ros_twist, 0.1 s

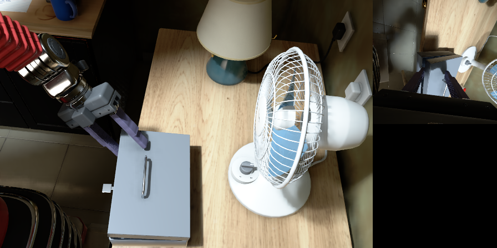R 288 -389 853, -16 -57 -80, 7 -82 57, 66. Camera -94 -530 1544, 56 2 -83, 10 -99 4

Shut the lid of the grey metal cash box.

twist: {linear: {x: -0.002, y: 0.033, z: -0.021}, angular: {x: 0.00, y: 0.00, z: 0.00}}
gripper: {position: 0.066}
